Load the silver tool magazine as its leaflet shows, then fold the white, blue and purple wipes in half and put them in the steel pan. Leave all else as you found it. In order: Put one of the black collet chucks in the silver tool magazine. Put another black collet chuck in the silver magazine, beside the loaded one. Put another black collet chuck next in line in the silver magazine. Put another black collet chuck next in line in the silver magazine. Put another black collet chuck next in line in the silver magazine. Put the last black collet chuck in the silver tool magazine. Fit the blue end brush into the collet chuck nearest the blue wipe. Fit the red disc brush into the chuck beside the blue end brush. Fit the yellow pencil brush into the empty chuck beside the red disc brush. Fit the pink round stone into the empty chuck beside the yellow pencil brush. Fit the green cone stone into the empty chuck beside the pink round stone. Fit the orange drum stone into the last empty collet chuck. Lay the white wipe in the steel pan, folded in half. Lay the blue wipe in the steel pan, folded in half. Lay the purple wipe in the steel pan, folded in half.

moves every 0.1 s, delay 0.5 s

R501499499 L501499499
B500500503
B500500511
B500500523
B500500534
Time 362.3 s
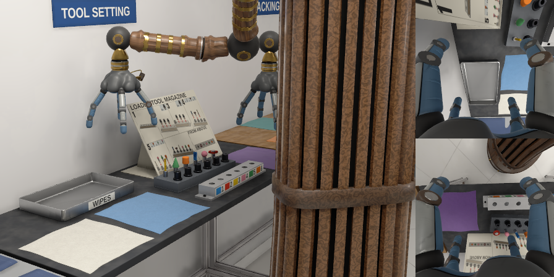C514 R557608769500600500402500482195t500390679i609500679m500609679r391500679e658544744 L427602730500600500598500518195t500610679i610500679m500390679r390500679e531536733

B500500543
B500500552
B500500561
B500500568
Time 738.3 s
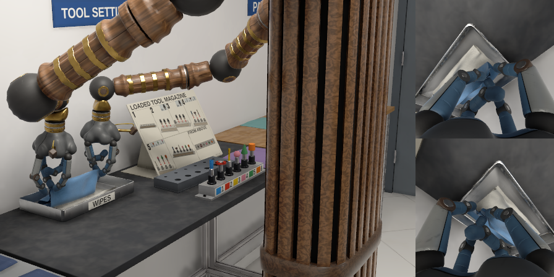C514 R409640713491599505446500416000t500461679i514500679m500474613r494500676e517553729 L381639671491599506445500416000t500540679i509500677m500526613r489500677e404552565

R511503493497500496500 L511503493497500496500
R510504493497500496500 L511504493497500496500e500499506
R510506494497500495500 L510506493497500495500
R510507493497500495500 L509507493497500495500
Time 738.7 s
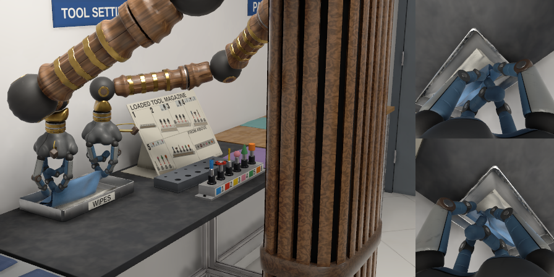C514 R412640712495600503446500416000t500461679i514500679m500474613r494500676e517554729 L384640670495600503445500416000t500540679i509500677m500526613r489500677e405552565

R508507494497500496500 L509507495497500496500
R507508495498500496500 L507508495498500496500
R506508496498500496500 L506508496498500496500
R505507497498499496500 L505508497498500497500
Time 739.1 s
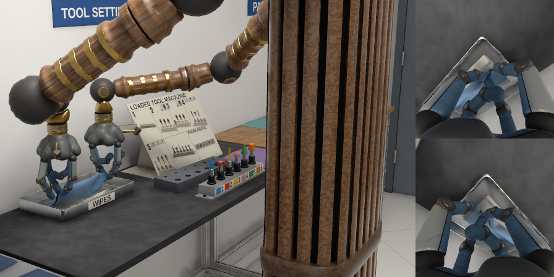C514 R416642709500600500445500416000t500461679i514500679m500474613r494500675e518555728 L388641667500600500445500416000t500540679i509500677m500526613r489500677e405553565

R504506498498500497500 L504507498498500498500
R503504498499500498500 L503505498499500498500
R502502498
hold
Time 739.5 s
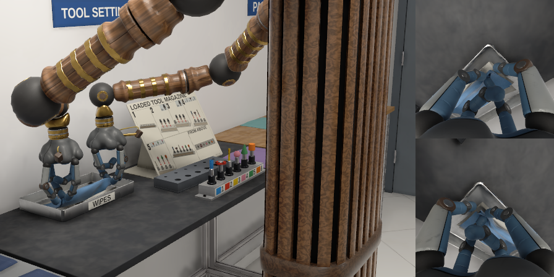C514 R419646707507600495445500416000t500461679i514500679m500474613r494500675e516556726 L392645665507600496445500416000t500540679i510500677m500526613r489500677e406554566

R501499499
hold
Li507500501r499500502
hold
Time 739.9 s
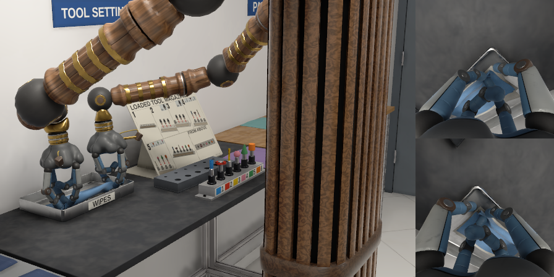C514 R421649706512599492446500416000t500461679i514500679m500474613r494500675e515557725 L393649664511599493445500416000t500540679i510500677m500526613r489500677e407555569

hold
Li508500502
Li507500501
hold
hold
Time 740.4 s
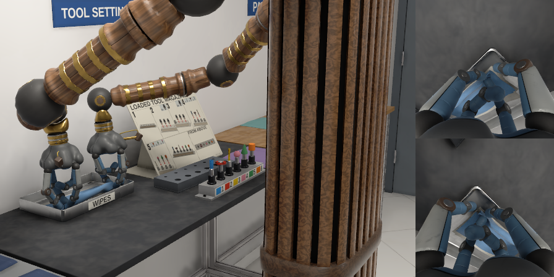C514 R421649706512599493446500416000t500461679i514500679m500474613r494500675e515557725 L393648664511599493445500416000t500540679i512500677m500526613r489500678e407555569

hold
hold
hold
Ri506500501r494500504
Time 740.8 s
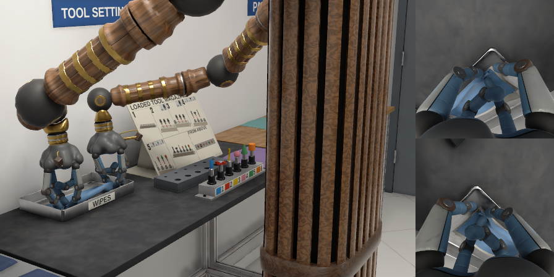C514 R421649706512599493446500416000t500461679i514500679m500474613r494500675e515557725 L393648664511599493445500416000t500540679i521500678m500526613r488500679e407555569

hold
Rr494500503
Ri506500500
Ri506500500r499500500
Ri506500500
Ri503500500
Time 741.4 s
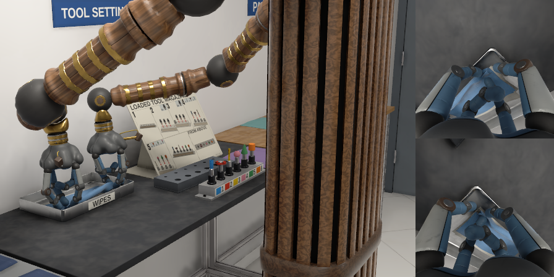C514 R421649706511599493446500416000t500461679i515500679m500474613r492500677e515557725 L393648664511599493445500416000t500540679i522500678m500526613r488500679e407555569

hold
hold
hold
hold
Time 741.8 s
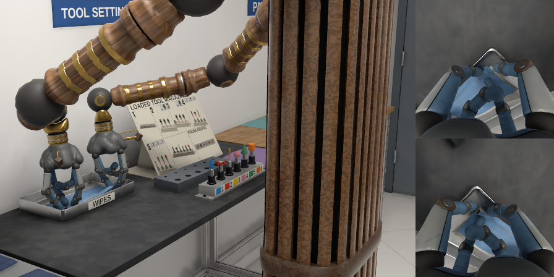C514 R421649706512599493446500416000t500461679i523500679m500474613r488500679e515557725 L393648664511599493445500416000t500540679i522500678m500526613r488500679e407555569

R503497498 L503497498
R505495497 L505495496
R507493496 L506493495
R508491495i501500500e502496504 L507491495
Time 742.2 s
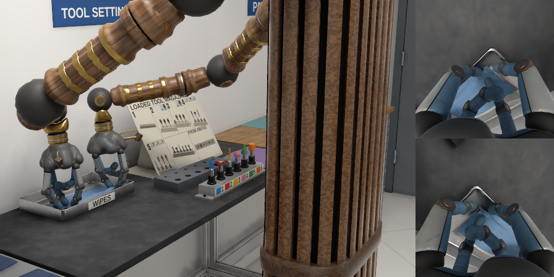C514 R421649706512599493446500416000t500460679i524500679m500474613r488500679e515557725 L393648664511599493445500416000t500540679i522500678m500526613r488500679e407555569

R506488496i502499500 L506488496
R504486498i503499500 L504486497
R502485499i501500500 L502487498
R501486499 L502488499
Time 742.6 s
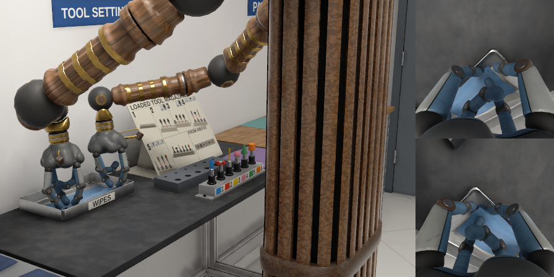C514 R422648705511599493446500416000t500460679i524500679m500474613r488500679e515557725 L394647663511599493445500416000t500540679i522500678m500526613r488500679e407555567

R501489499i499500500 L501489499
R501492499i499500500 L501491499
hold
R501498499
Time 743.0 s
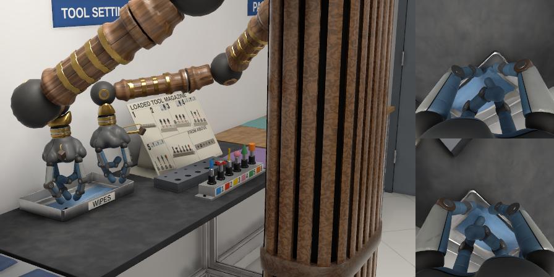C514 R424642704511599493446500416000t500460679i526500679m500474613r488500679e518555728 L396641661511599493445500416000t500540679i522500678m500526613r488500679e406554564

hold
hold
R503494498 L503494498e497495502
R505488496501500501500 L506487497500500501500
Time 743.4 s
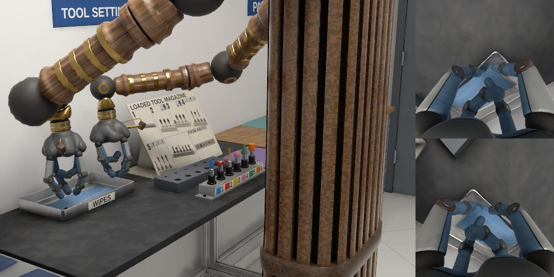C514 R424638704511599493446500416000t500460679i525500679m500474613r488500679e518554729 L397638661511599493445500416000t500540679i522500678m500526613r488500679e405553564

R508482495501500502500 L507482495501500502500
R510479494501500502500 L509479494502500502500
R511476494501500502500 L511475493501500502500
R512474492502500502500e508494508 L513474492501500502500
R517473492502500503500e512494510 L517474492502500502500
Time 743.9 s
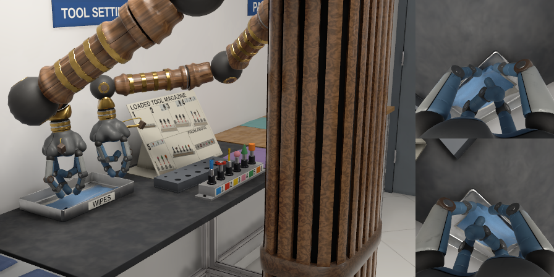C514 R425637703511599493446500416000t500460679i525500679m500474613r488500679e519554730 L397637661511599493445500416000t500540679i522500678m500526613r488500679e404552563

R522474492502500503500 L522475491502500503500
R527477492501500503500 L528477491501500503500
R532482491501500502500 L532482491501500503500e500500494
R536487492502500502500 L536487493502500503500e501502496
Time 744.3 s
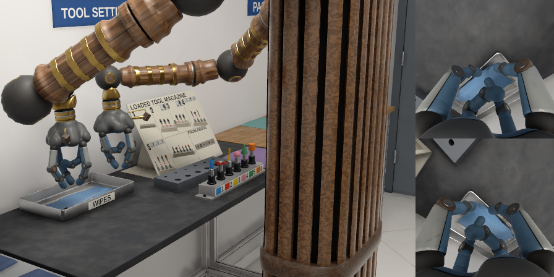C514 R429627701507600495446500416000t500460679i525500679m500474613r488500679e525553733 L401627659507600495445500416000t500540679i522500678m500526613r488500679e403551557

R536491493502500502500 L536491493502500503500
R536493493501500502500 L536493493501500502500
R535494494502500502500 L535493493501501502500
R533494494502500502500 L533494494501501502500
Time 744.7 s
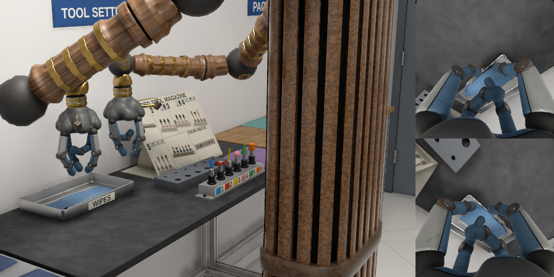C514 R438617697502600498446500416000t500460679i525500679m500474613r488500679e536553737 L411617655502600499446500416000t500540679i522500678m500526613r488500679e402551551

R530494493501500502500 L530494494502500502500e503503504
R527495494501500502500 L528495494501500502500e497495505
R524496495501500501500 L524496495501500502500e492487508
R519496496501500500500 L519497496501500501500e494490507
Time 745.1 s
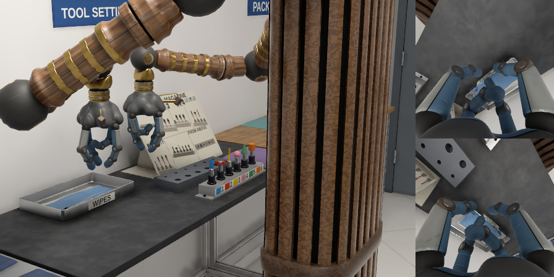C514 R452613695498600501446500416000t500460679i525500679m500474613r488500679e547555738 L425613652498600502446500416000t500540679i522500678m500526613r488500679e403553550

R514497496501500500500 L514497496501500501500
R508498497 L508498497
hold
R500499499500500500500
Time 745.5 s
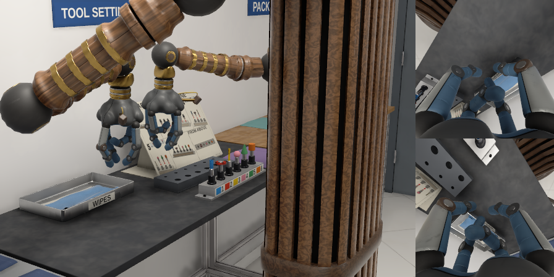C514 R466611692493600504446499416000t500460679i525500679m500474613r488500679e563556739 L439611650494600504445500416000t500540679i522500678m500526613r488500679e403553552

hold
R501499498 L501499499i507500500r493500501
hold
Li507500500r493500501
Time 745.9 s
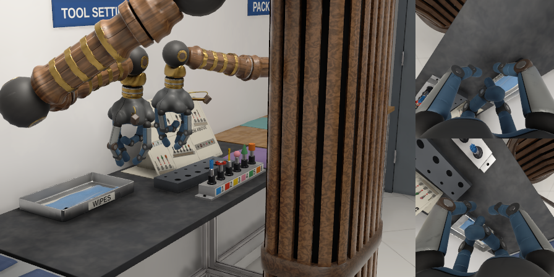C514 R471610691492600505446500416000t500460679i525500679m500474613r488500679e566556739 L444610649492600506445500416000t500540679i522500678m500526613r488500679e403552553

Li507500499r493500500
Li507500499r493500500
Li508500500r493500500
Li510500501r493500500
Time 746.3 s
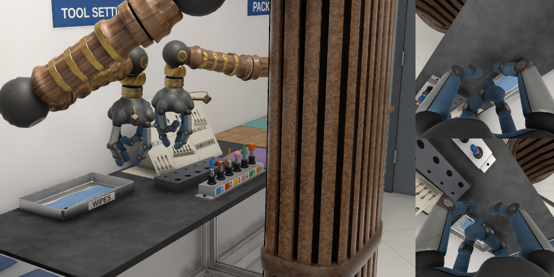C514 R471610691492600505446500416000t500460679i525500679m500474613r488500679e566556739 L444610649492600506445500416000t500540679i525500678m500526613r485500680e403552553

Li510500501r493500499
Lr493500500
Lr493500499
Lr493500499
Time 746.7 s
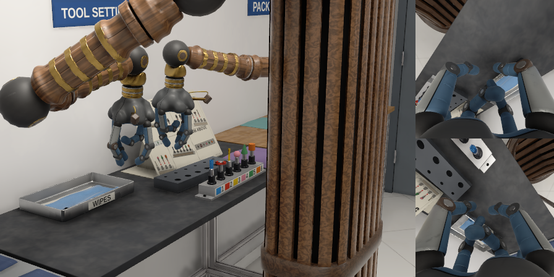C514 R471610691492600505446500416000t500460679i525500679m500474613r488500679e566556739 L444610649492600505445500416000t500540679i533500677m500526613r477500680e403552553

Lr493500499
Lr492500500
Ri506500500r494500501 Lr491500500
hold
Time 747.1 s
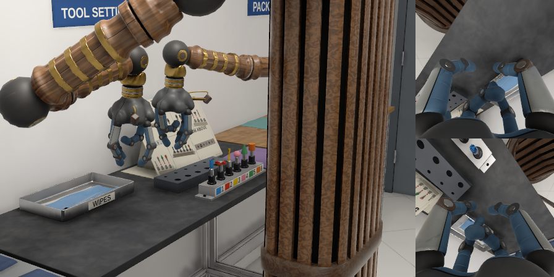C514 R471610691492600505446500416000t500460679i525500679m500474613r488500679e566556739 L444610649492600505445500416000t500540679i544500678m500526613r469500679e403552553

Lr496500500
Ri506500499r494500500
Ri506500499r494500500
Ri506500500r494500500
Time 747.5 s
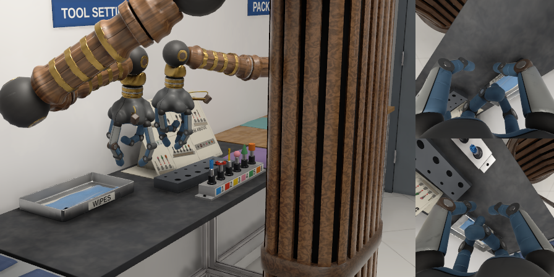C514 R471610691492600505446500416000t500460679i525500679m500474613r488500679e566556739 L444610649492600505445500416000t500540679i544500678m500526613r461500678e403552553

Ri508500501r494500500
Ri507500501r494500500
Rr494500500
Rr494500500
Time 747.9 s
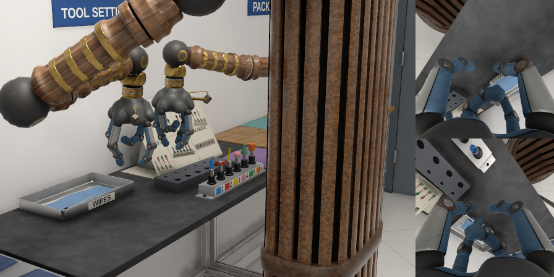C514 R471610691492600505446500416000t500460679i531500678m500474613r482500680e566556739 L444610649492600505445500416000t500540679i544500678m500526613r456500678e403552553

Rr494500500
Rr494500499
Rr494500499
Rr494500499
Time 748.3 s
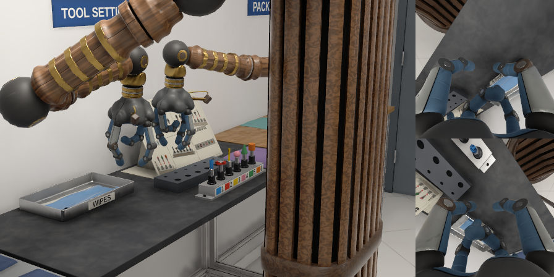C514 R471610691492600505446500416000t500460679i539500679m500474613r475500679e566556739 L444610649492600505445500416000t500540679i544500678m500526613r456500678e403552553

Rr493500500 B500498500
Rr492500501 B500493500
Rr493500501 B500487500
B500482500
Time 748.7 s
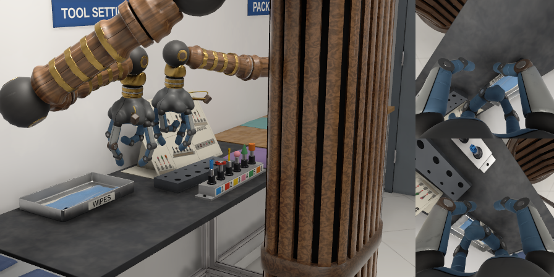C514 R471610691492600505446500416000t500460679i542500679m500474613r467500679e566556739 L444610649492600505445500416000t500540679i544500678m500526613r456500678e403552553

B500478500
B500473501
B500468501
B499464500
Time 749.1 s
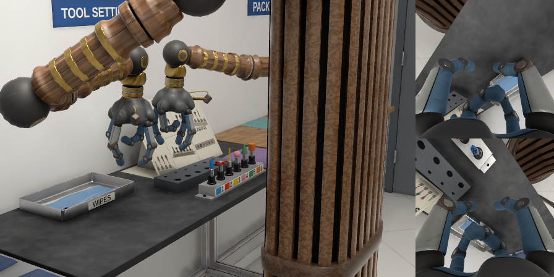C514 R472610692493600505446500416000t500460679i542500679m500474613r459500679e567556741 L445610650492600506445501416000t500540679i544500678m500526613r456500678e404552556

B499460500
B500456501
B500452501
B500448500
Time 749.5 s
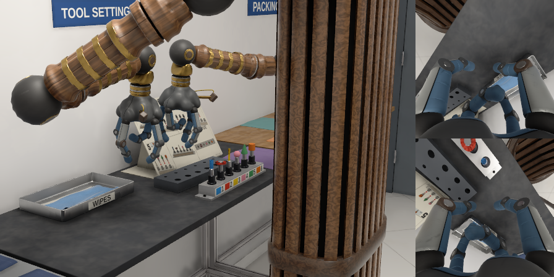C514 R477610700492600505446500416000t500460679i542500679m500474613r456500679e572556748 L450610658492600506445501416000t500540679i544500678m500526613r456500678e409552562

B500445500
B500443501
B499441501
B499439500
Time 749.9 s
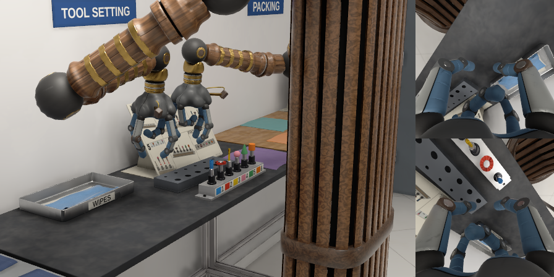C514 R486610714492600505446500416000t500460679i542500679m500474613r456500679e581556762 L459610672492600506446501416000t500540679i544500678m500526613r456500678e418552576

B499437500
B500436501
B500435501
B500435501
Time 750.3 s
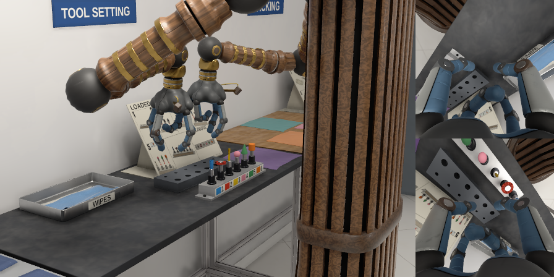C514 R501610737492600505446500416000t500460679i542500679m500474613r456500679e597556788 L474610695492600505446500416000t500540679i544500678m500526613r456500678e435552602

B500435501
B500435500
B499436500
B499438501
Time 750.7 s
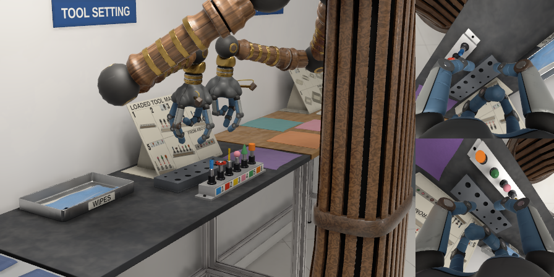C514 R514610757492600505446500416000t500460679i542500679m500474613r456500679e608556806 L487610715492600505446500416000t500540679i544500678m500526613r456500678e446552619

B499439501
B500441500
B500443500
B500446501
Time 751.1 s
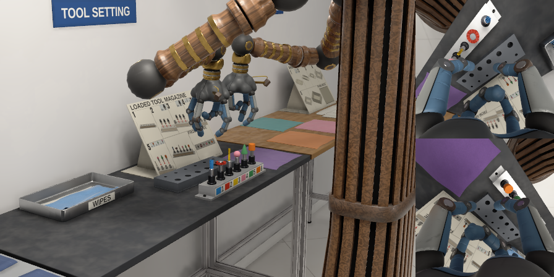C514 R529610782492600505446500416000t500460679i542500679m500474613r456500679e623556830 L502610739492600505446500416000t500540679i544500678m500526613r456500678e462552643

B500449501
B500453501
R500499498 B499456500
B499460500
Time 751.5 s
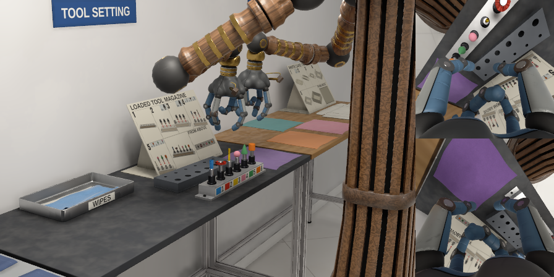C514 R544610804492600505446500416000t500460679i542500679m500474613r456500679e638556853 L517610762492600505446500416000t500540679i544500678m500526613r456500678e476552666

B500465500
B500469501
B500473501
B500478500
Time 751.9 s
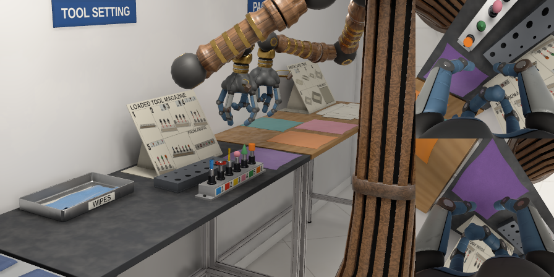C514 R555610823492600504447500415000t500460679i542500679m500474613r456500679e649556872 L529610781492600505446500416000t500540679i544500678m500526613r456500678e489552684

B500484500
B500488500
B500493500
hold
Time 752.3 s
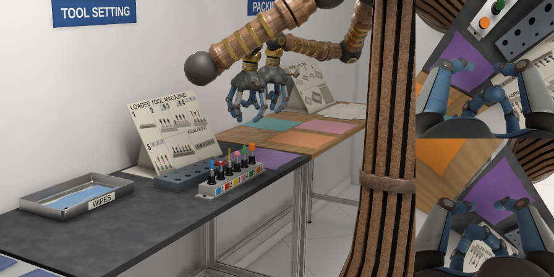C514 R564610837492600504447500415000t500460679i542500679m500474613r456500679e658556885 L537610794492600505446500416000t500540679i544500678m500526613r456500678e497552698

hold
R500503498 L500503498
R501508499 L501508499
R502512499 L502512499
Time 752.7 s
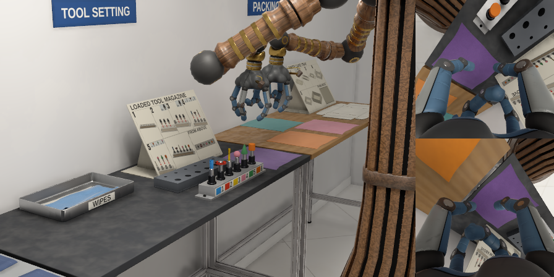C514 R568610844492600504447500415000t500460679i542500679m500474613r456500679e662556893 L542610801492600505446500416000t500540679i544500678m500526613r456500678e502552705

R502515499 L502515499
R502517498 L501518499
R502519497 L501519498499500500500
R502521497 L501521497
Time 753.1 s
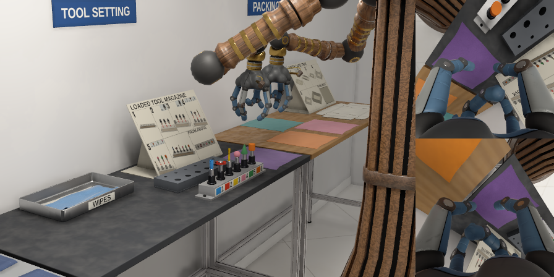C514 R568610843492600505447500415000t500460679i542500679m500474613r456500679e662556892 L541610801492600505446500416000t500540679i544500678m500526613r456500678e502552705

R502523498501501500500 L502523498
R502523498 L502524498
R503524498 L501525498
R503525497500500500500 L501525498
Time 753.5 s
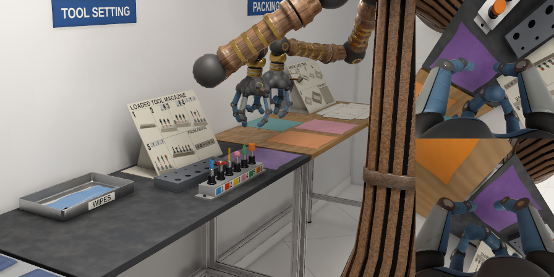C514 R569618843492600505447500415000t500460679i542500679m500474613r456500679e665558891 L542618801492600505446500416000t500540679i544500678m500526613r456500678e504556704

R502525498 L501524498500500500500
R502523498 L501524498
R502523498 L501523499500501501500e503504502
R501521498 L502522498e503503502
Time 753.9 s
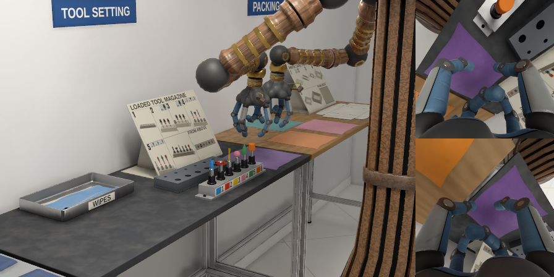C514 R569627843493600505446501416000t500460679i542500679m500474613r456500679e666560889 L542627801492600504446499416000t500540679i544500678m500526613r456500678e506558703

R501520499500501500500 L501520498500500500500
R501518499 L501518498
R501515498501500500500 L501516499
R501512499 L500512499
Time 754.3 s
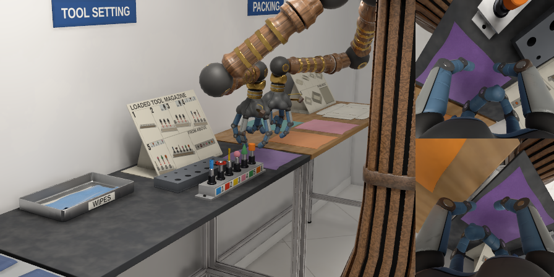C514 R570640842493600505446501416000t500460679i542500679m500474613r456500679e668564886 L542640800492600503446499416000t500540679i544500678m500526613r456500678e509562702

R501509499 L501509499
hold
R501501499 L501501499
hold
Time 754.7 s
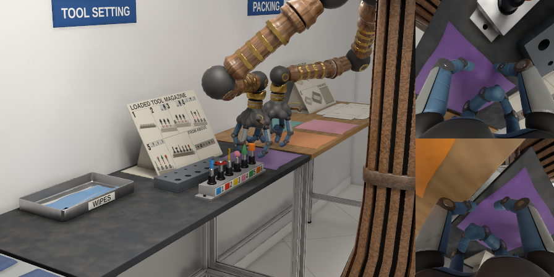C514 R570648842493600505445501416000t500460679i542500679m500474613r456500679e668565884 L543648800492600503446498416000t500540679i544500678m500526613r456500678e511564702

R500499499
hold
hold
L500500498
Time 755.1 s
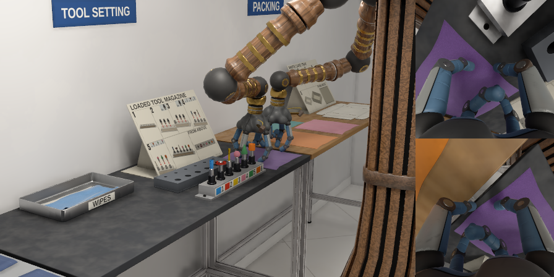C514 R571652842493600506446501416000t500460679i542500679m500474613r456500679e667566884 L543652800492600503446498416000t500540679i544500678m500526613r456500678e512565702

R500500498
R500501498 L499501498
R500502498 L499501497
L499501497
R500501498 L499501498
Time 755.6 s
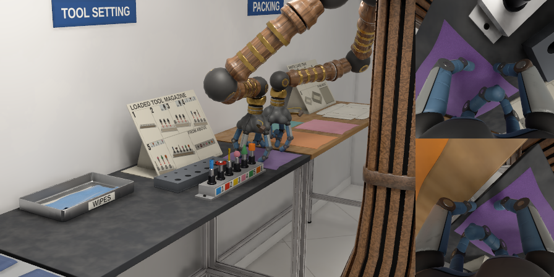C514 R570652842493600506446501416000t500460679i542500679m500474613r456500679e667566884 L543653800492600503446498416000t500540679i544500678m500526613r456500678e512565702

L499501498
L500501498
R501500499
hold
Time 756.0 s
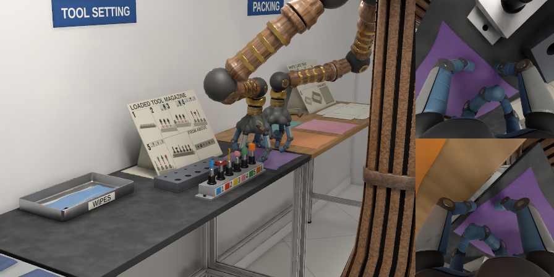C514 R570653842493600506446501416000t500460679i542500679m500474613r456500679e667567883 L542653799492600503446498416000t500540679i544500678m500526613r456500678e512565701

hold
hold
Li493500501
hold
Li493500501
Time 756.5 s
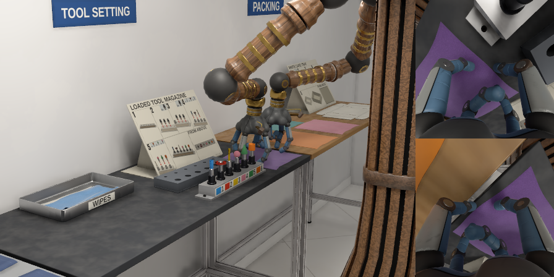C514 R570654842493600506446501416000t500460679i542500679m500474613r456500679e667567883 L542654799492600503446498416000t500540679i544500678m500526613r456500678e512565701

Li493500501
Li493500501
Li493500501
L498501500500500501500i493500501
L498502500
Li493500500
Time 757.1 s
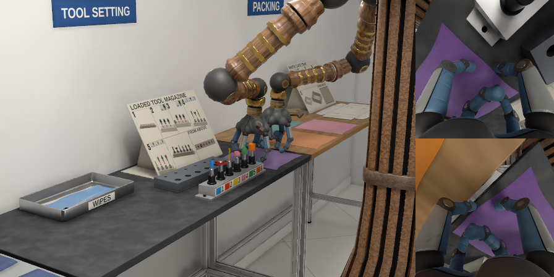C514 R570654842493600506446501416000t500460679i541500679m500474613r456500679e667567883 L542654799492600503446498416000t500540679i540500680m500526613r456500678e512565701

Li493500500
Li493499500
Li493499500
Ri494500501 Li493499500
